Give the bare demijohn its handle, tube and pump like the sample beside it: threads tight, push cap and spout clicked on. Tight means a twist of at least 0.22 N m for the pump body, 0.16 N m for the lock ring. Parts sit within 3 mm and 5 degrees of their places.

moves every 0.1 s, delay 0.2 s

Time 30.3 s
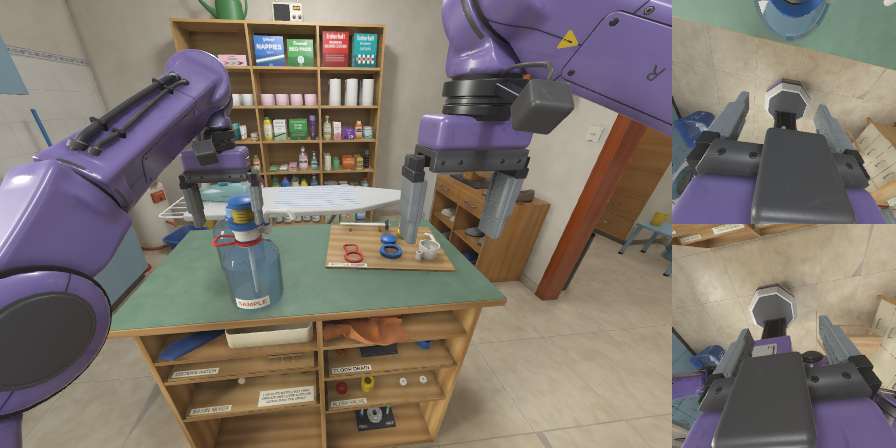C526 R536533312500600500599500512094e591519263 L453547349500600500599500512094e444533276

hold
R500498500 L500498500e500498500
R500493500e500493500 L500493500e500493500
R500485500e500485500 L500485500e500485500
R500476500e499477499 L500476500e501480502
R500468499e497470498 L500468500e502480506
R500463499e495466497 L500463500e504480508
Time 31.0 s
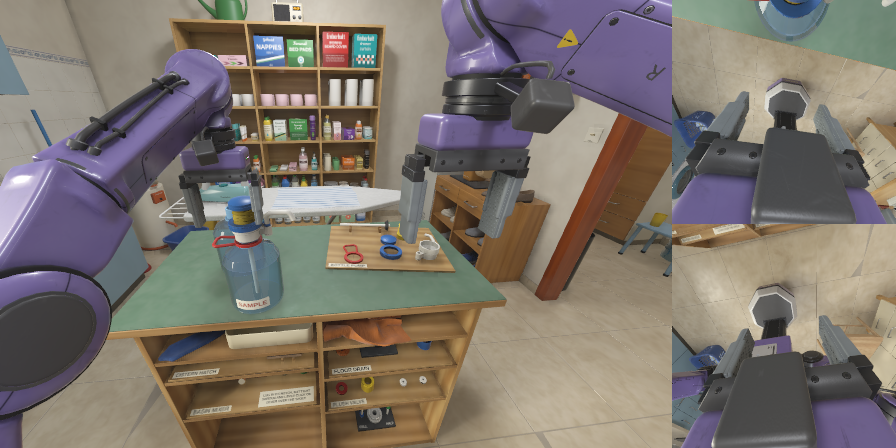C526 R536533312500600500599500512094e591518263 L453547349500600500599500512094e444533276

R500465499e497466498 L500464500e502476505
R500466500e498467499 L500466500e502472503
R500467500e499468500 L500467500e501469501
R500467500e499468500 L500467500e501469500
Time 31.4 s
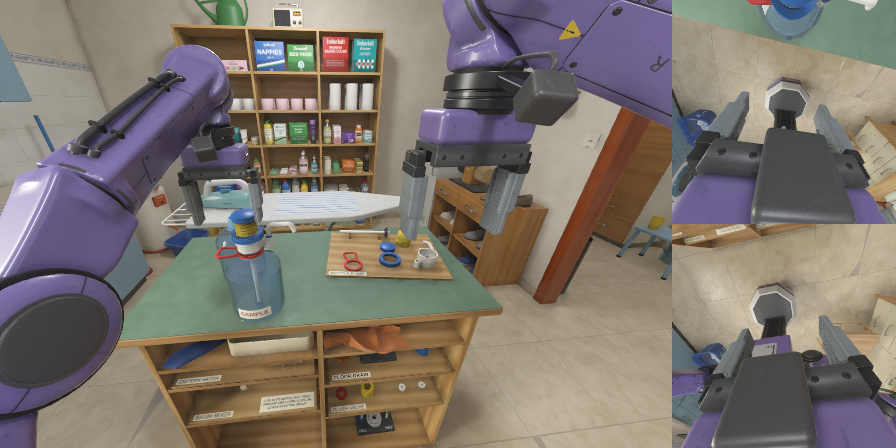C526 R536532312500600500599500513094e590516262 L453546349500600500599500512094e445534278

R500467500e500468500 L500467500e500468500
R500468500e500468500 L500468501e500468500
R500468500e500468500 L500468501e500467499
R500469500e501469501 L500469501e499465498
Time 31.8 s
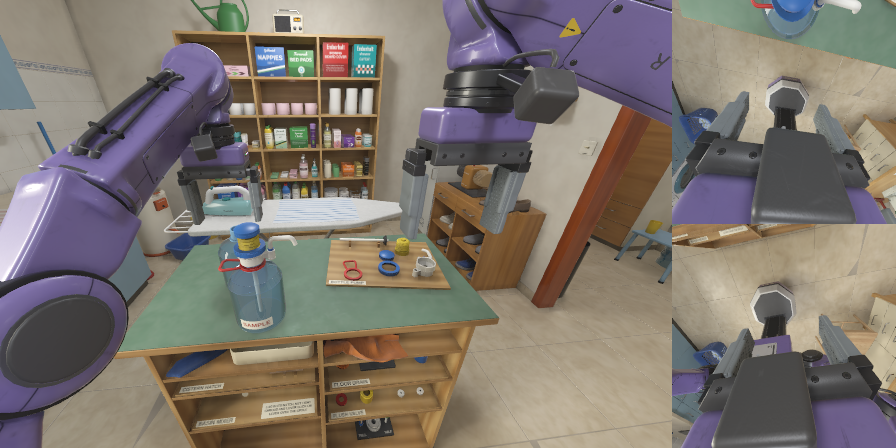C526 R536532312500600500599500512094e590516262 L453546349500600500599500513094e445534278

R500473500e504471503 L500473500e496458492
R500480500e505479503 L500480500e496465492
hold
hold
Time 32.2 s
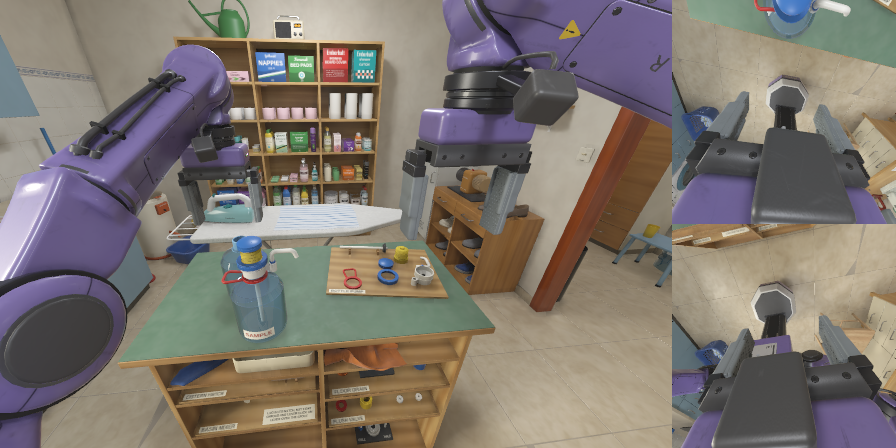C526 R536532312500600500599500513094e590517262 L453546349500600500599500512094e445533278

R500499500
hold
hold
hold
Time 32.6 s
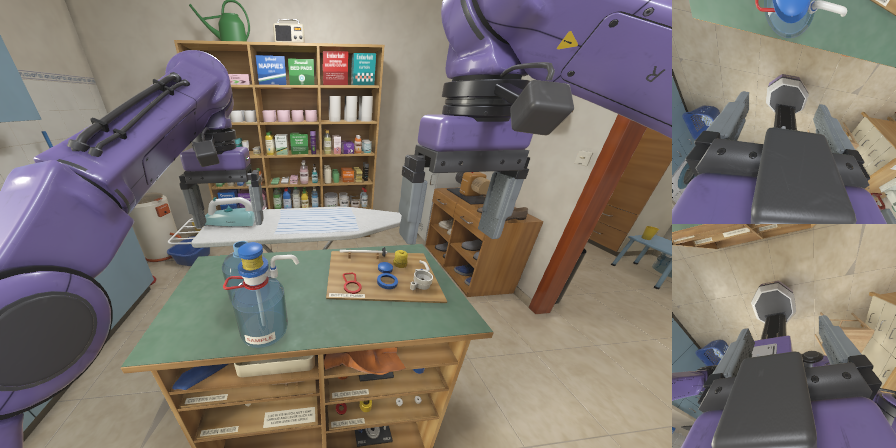C526 R536533312500600500599500512094e591519263 L453548349500600500599500512094e444533276

B502500500
B510500500
B524500501
B539500501
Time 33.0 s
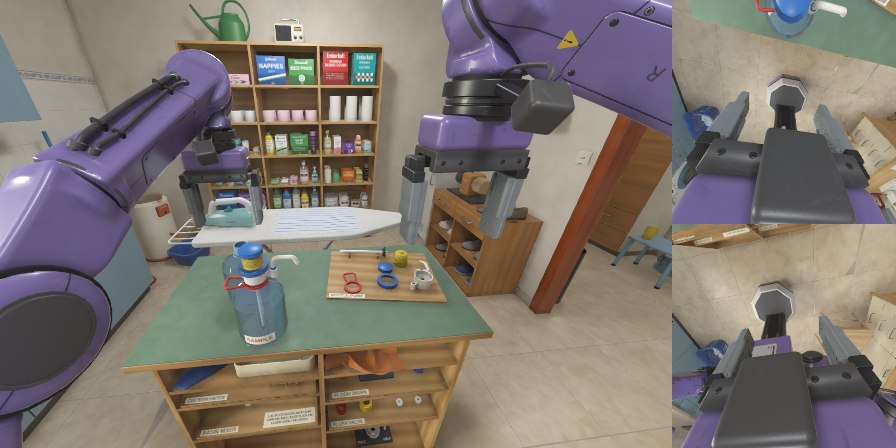C526 R536533312500600500599500512094e591519263 L453547349500600500599500512094e444533276

B552500502
B561500502
B565500503
B565500503
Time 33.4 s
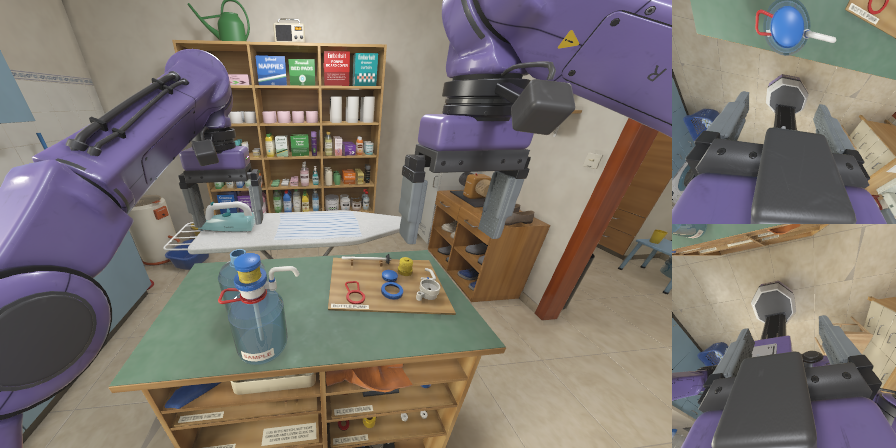C526 R536533312500600500599500513094e592519260 L453547349500600500599500512094e444533274

B560500502
B551500502
R500499498 B539500501
B524500501
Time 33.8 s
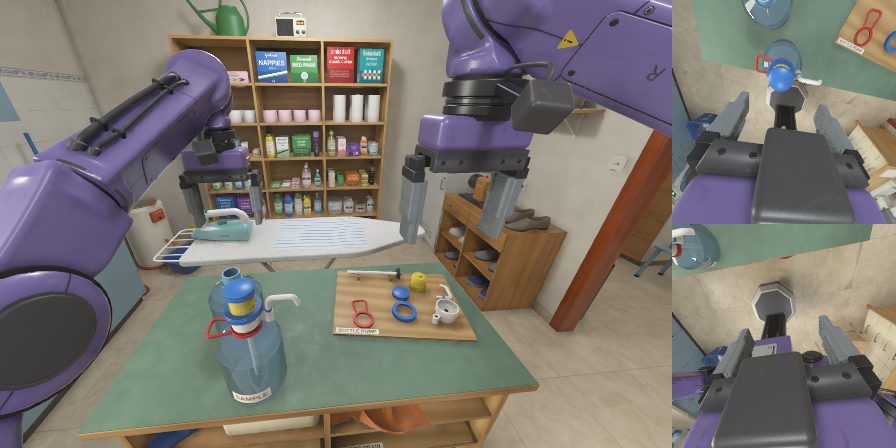C526 R536533312500600500599500512094e592518260 L453548349500600500599500512094e445533273

B511500503
B506500512
B511500528
L498499499 B520501546
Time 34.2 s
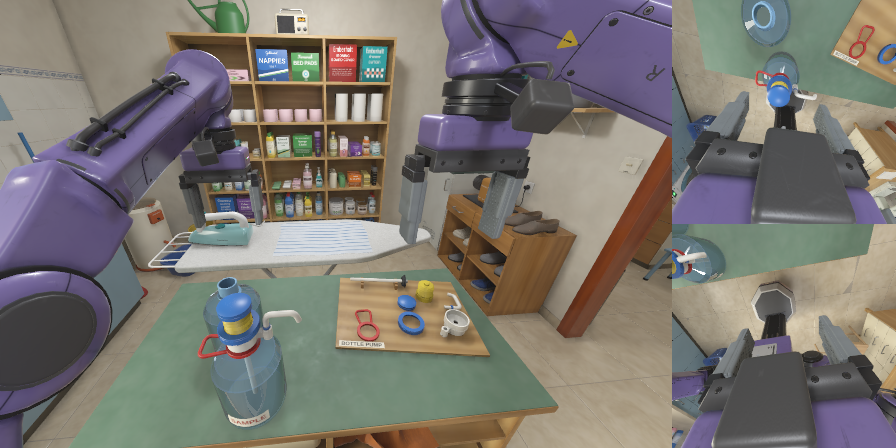C527 R536534312500600499599500512094e591518261 L453548349500600499599500512094e444533275

R496502506 B527502561
B532502570
R496501504 L496502502 B535502574
L498499497 B535502575
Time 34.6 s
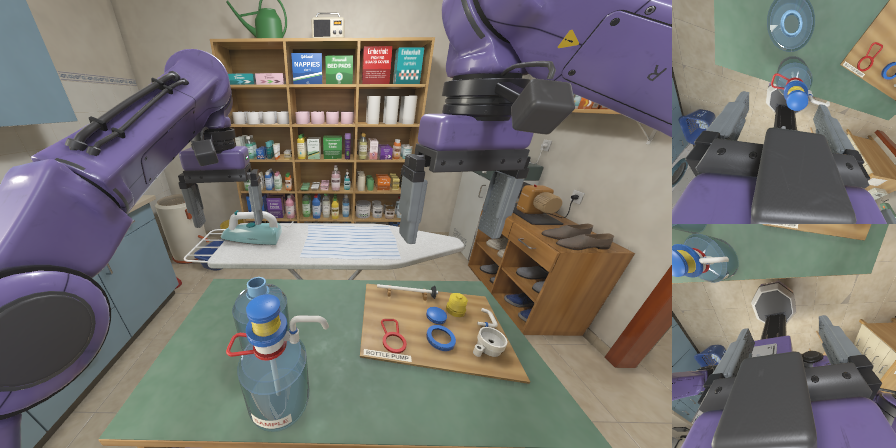C526 R536533312500600500599500513094e591519264 L453547349500600500599500512094e443533277

B533502573
B529502564
B523501551
L501500500 B516501535
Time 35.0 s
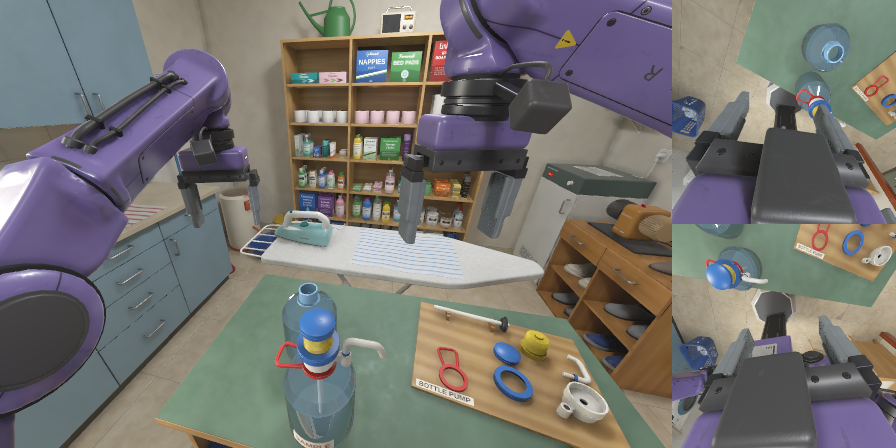C526 R536533312500600500599500513094e593518260 L452547349500600500599500512094e445532275

B508501517
R503498495 L504497496
hold
hold
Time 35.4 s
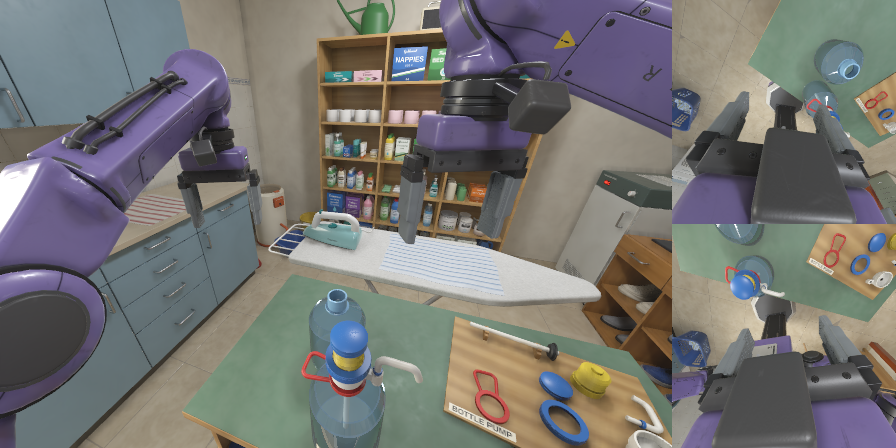C526 R536533312500600500599500512094e592518262 L453548349500600500599500512094e444532275

hold
R499501502
hold
hold
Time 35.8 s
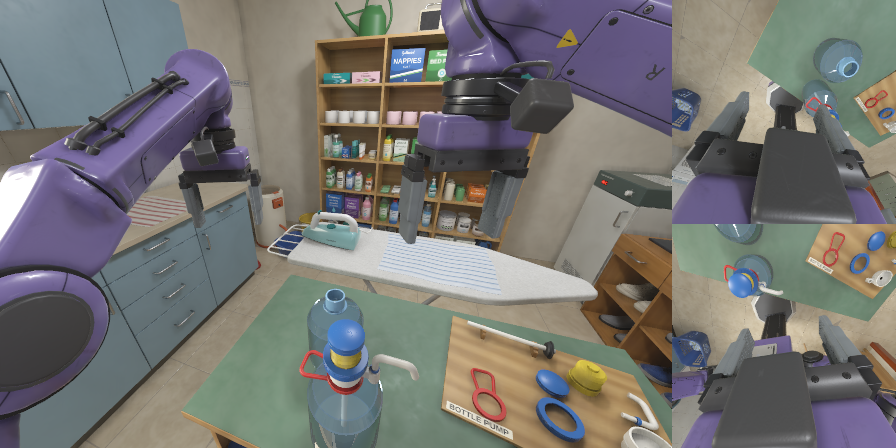C526 R536533312500600500599500513094e591518263 L453547349500600500599500512094e444532276

L501499499
hold
hold
hold
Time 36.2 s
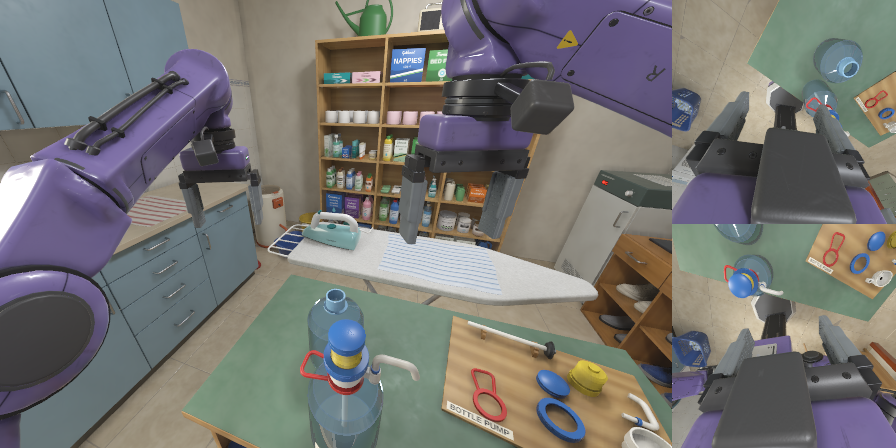C526 R536533312500600500599500513094e591519263 L453547349500600500599500512094e444532276

hold
hold
R503505500 B500500500
R507512502500501500500
R515525505500502500500
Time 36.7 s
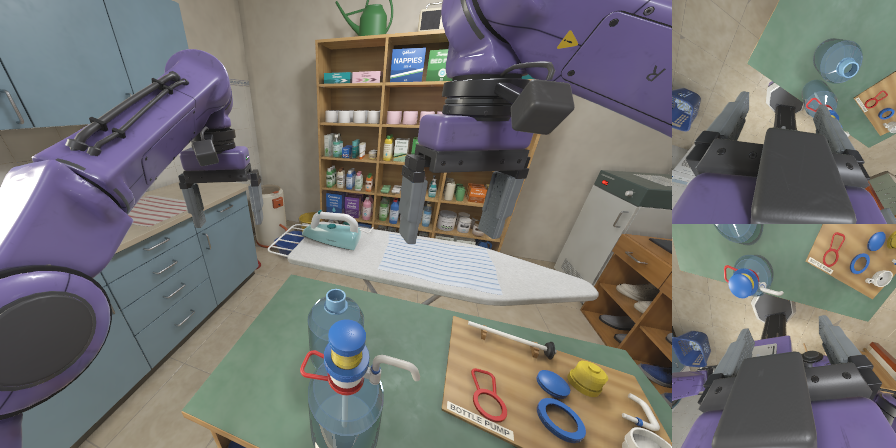C526 R536533312500600500599500512094e591519263 L453547349500600500599500512094e444533276

R523538507500503500500
R532553510500504500500e544535511
R539564512500504500500e550545512
R544572513500504500500e552553510
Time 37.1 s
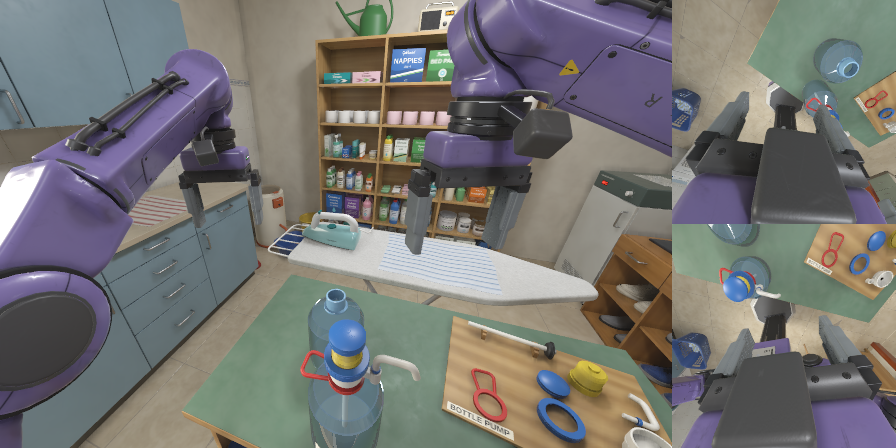C526 R540539313500600500599500511094e597522264 L453547349500600500599500512094e444533276

R546575514500504500497e549556505
R547576513e545558500
R547576513500503500497e541559496
R547576512500503500500e537559492
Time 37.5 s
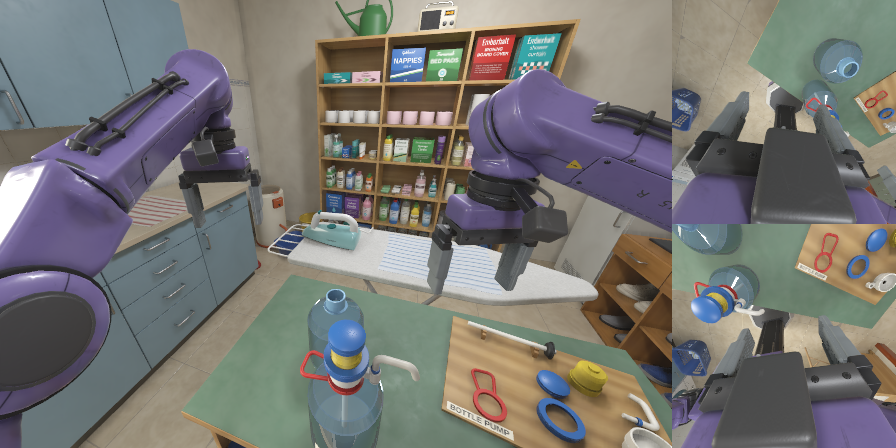C526 R552559317500600500600500507091e612536267 L453547349500600500599500512094e444533276

R547576512500503500497
R547577512
R546577512500502499497
R544579512
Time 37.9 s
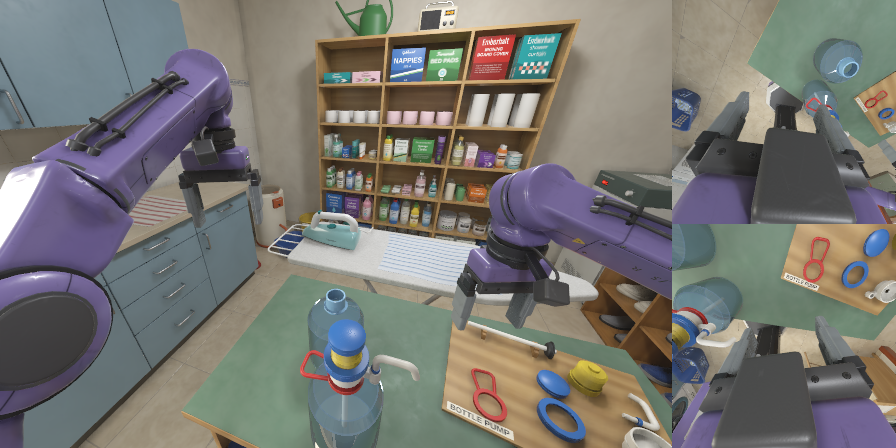C526 R565580320500600500600500504085e624554266 L453547349500600500599500512094e444533276

R542580511
R538581510500501500500
R533579508
R525573506501501500500
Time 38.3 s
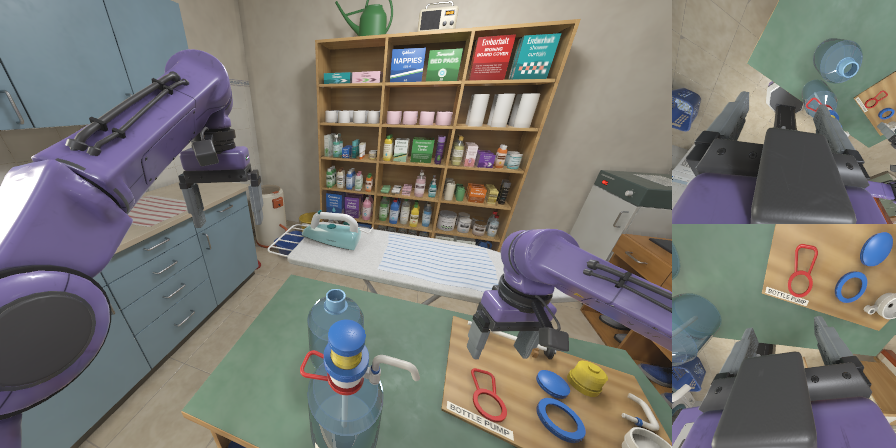C526 R580607325500600500600500502082e630569260 L453547349500600500599500512094e444533276

R518563504
R510547503
R505532502
R502518501
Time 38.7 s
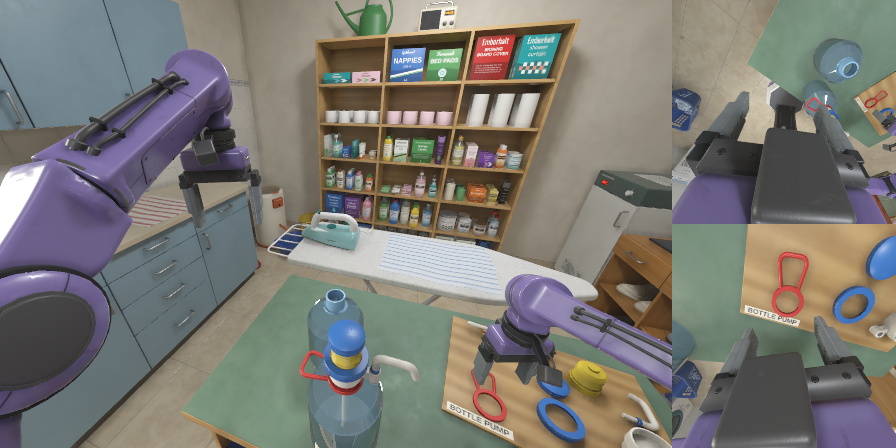C526 R588628327500600499600500501082e632577255 L453547349500600500599500512094e444533276

hold
hold
hold
hold
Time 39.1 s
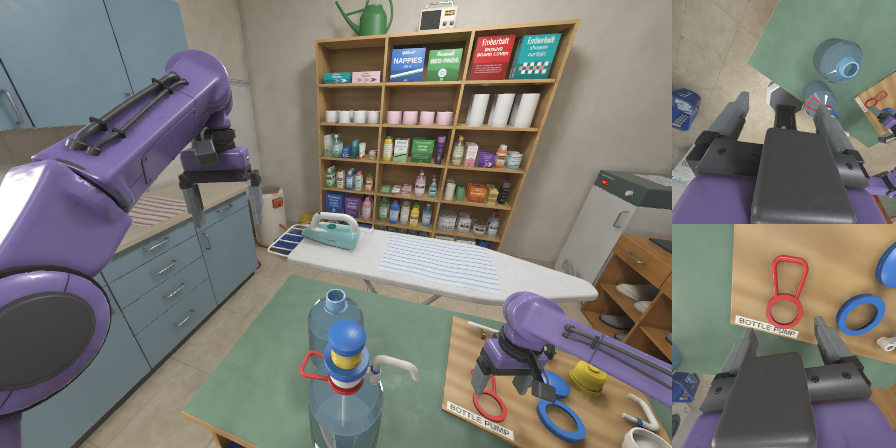C526 R590638327500600500600500501082e633578255 L453547349500600500599500512094e444533276

R500509500
R500519500
R500533501
R500540501
R500538501
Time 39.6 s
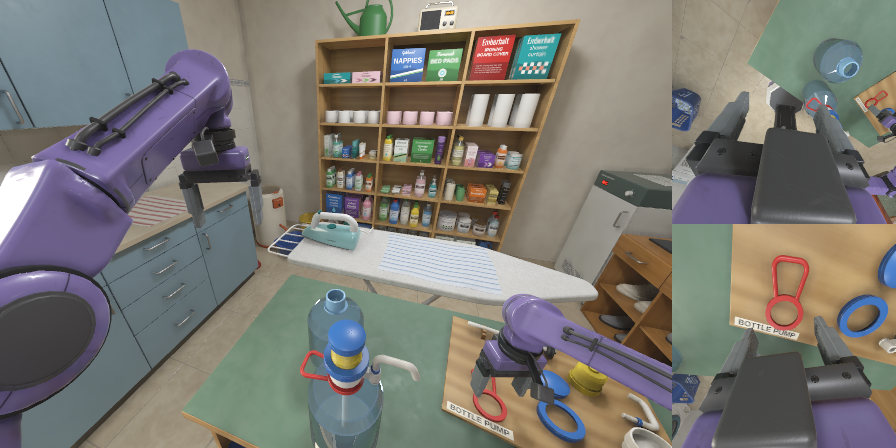C526 R590639327500600500600500501082e633578255 L453547349500600500599500512094e444533276

R500530500
R500518500
R500509500500500500500
hold
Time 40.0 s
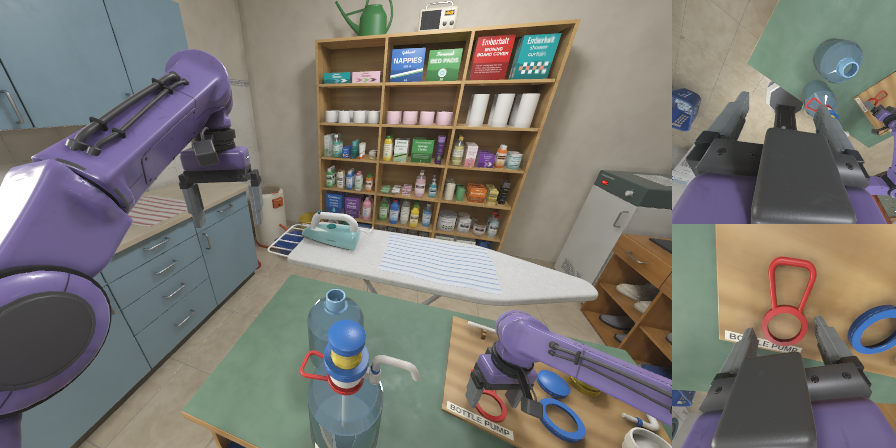C526 R590652328500600500600500501082e632578257 L453547349500600500599500512094e444533276

hold
hold
R500499500500500500472
hold
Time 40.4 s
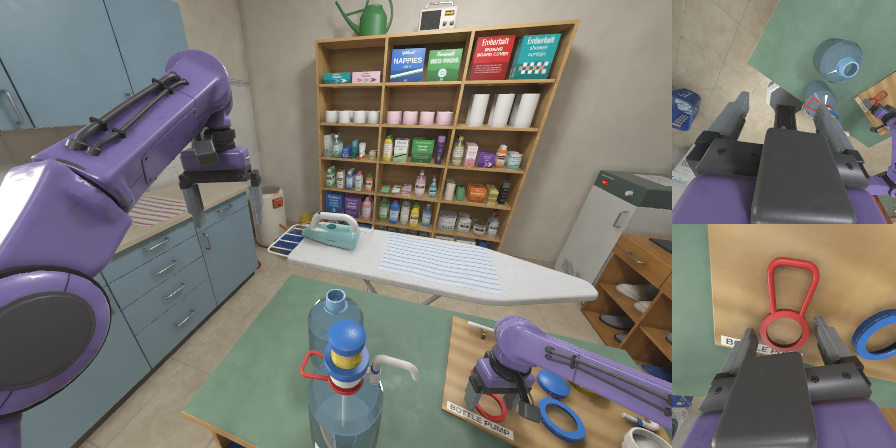C526 R590654328500600500600500501082e632578258 L453547349500600500599500512094e444533276

hold
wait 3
R500494500
R500487500
R499472500500498500500
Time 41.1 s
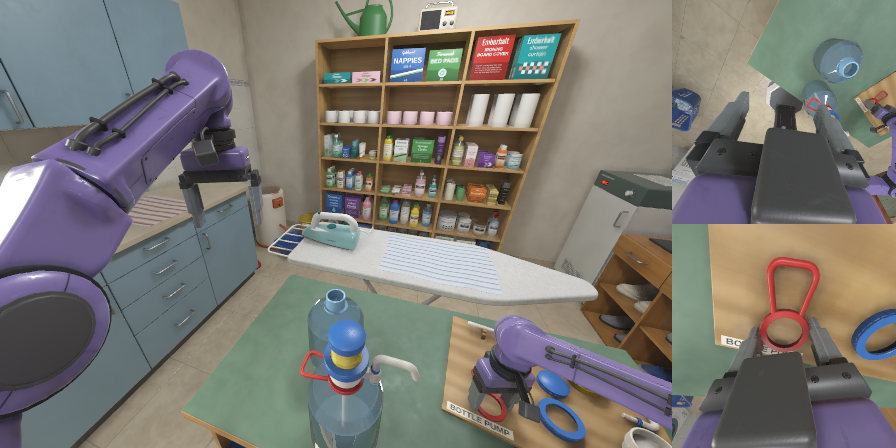C526 R591654328500600500600500501066e632578258 L453547349500600500599500512094e444533276

R499458500500497500500
R498446501500495500500
R494440503500493500500
R481438509500489500500
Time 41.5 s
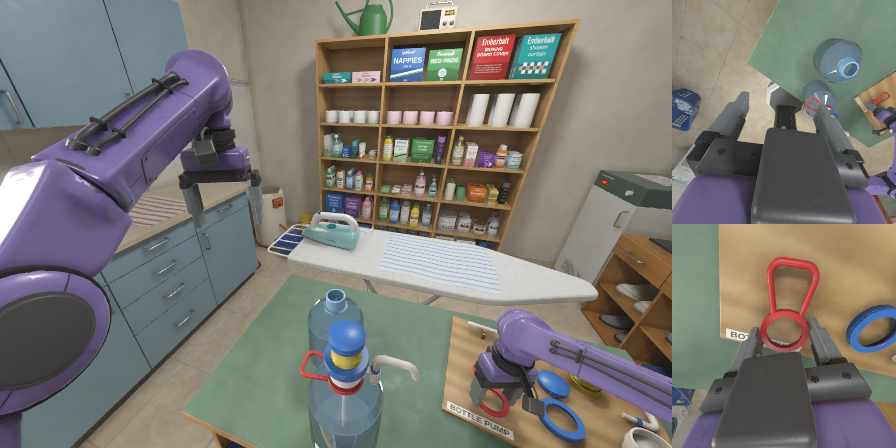C526 R590649328500600500600500501066e632578256 L453547349500600500599500512094e444533276

R466438516500485499500e488473530
R451441523500481499500
R440445528499480500500
R432450531499479500500
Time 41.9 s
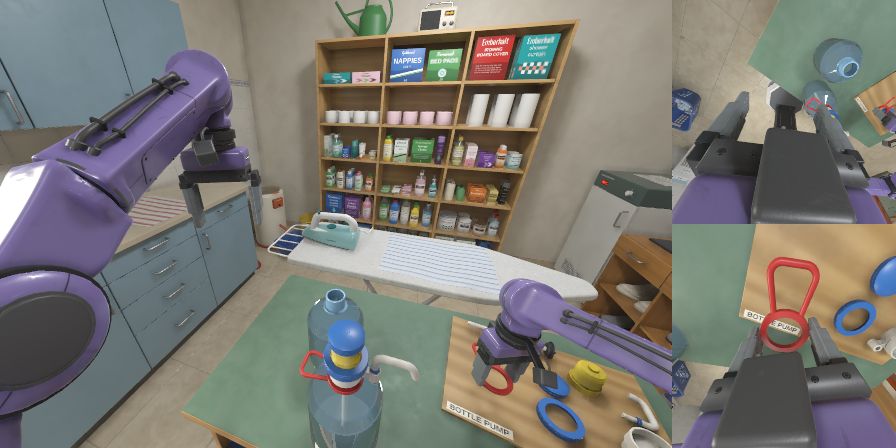C526 R586629330500600501599500511066e631574259 L453547349500600500599500512094e444533276

R429454533500478500500
R427458533501478500500
R426461534501478501500e444468548
R424464533501478501500e439475546
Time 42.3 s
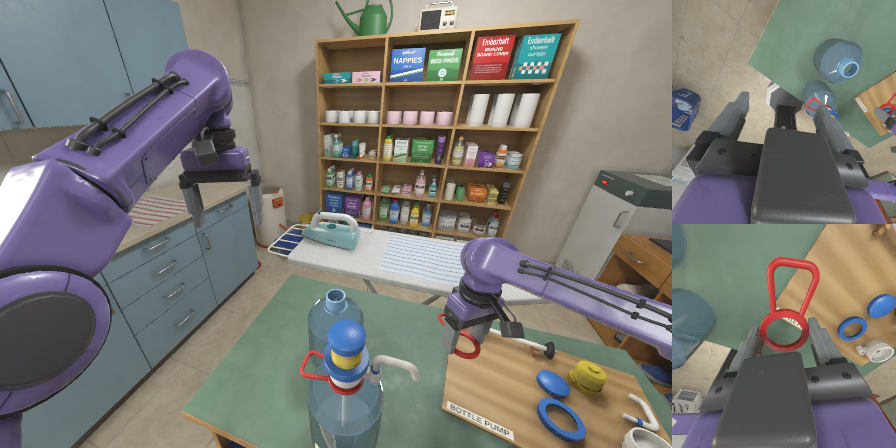C526 R568613339501600499595500533066e621561275 L453547349500600500599500512094e444533276

R422468533500478501500e435481543
R420472532500478501500e430486540
R418477530500478501500e425490536
R417482527501478501500e422496531
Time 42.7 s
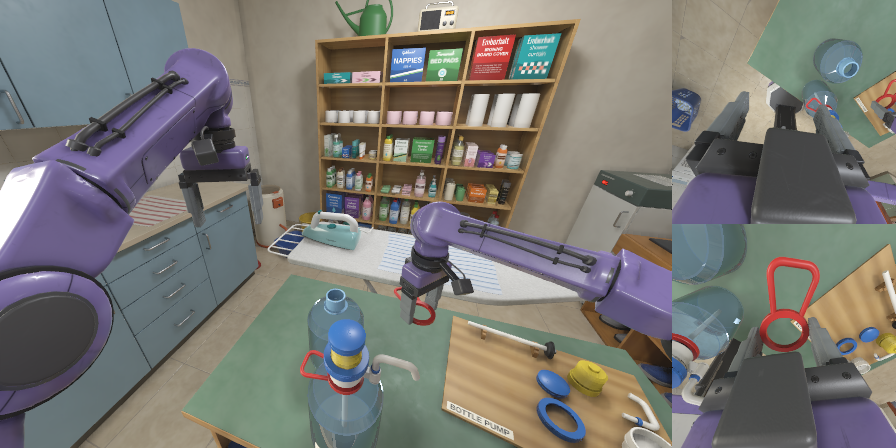C526 R545601349501600500584500554066e603551289 L453547349500600500599500512094e444533276

R418488524501479501500e421501525
R426495519501482500500e427507519
R437500515501485500500
R454503510501489500500
